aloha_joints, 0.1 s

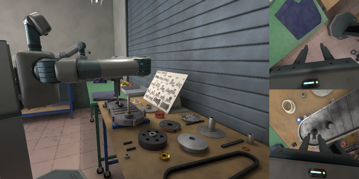R joints 92 35 -85 117 -86 94 -39, 529 -121 922, 0 0 -100, -86 -52 0, 34. L joints 98 63 -68 116 107 -115 4, 487 380 1065, 0 0 -100, -80 -60 0, 56. Torso joints 622. Base. Camera -85 -962 1188, 67 71 -21, 73 -69 -1
[1.716, 1.102, -1.178, 2.030, 1.868, -2.003, 0.073, 0.44, 1.613, 0.611, -1.490, 2.040, -1.501, 1.635, -0.679, 0.27, 0.622, 0.000, 0.000, 0.000]

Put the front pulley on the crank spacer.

[1.716, 1.102, -1.179, 2.029, 1.868, -2.003, 0.073, 0.44, 1.705, 0.609, -1.427, 2.010, -1.383, 1.710, -0.690, 0.32, 0.622, 0.000, 0.000, 0.000]
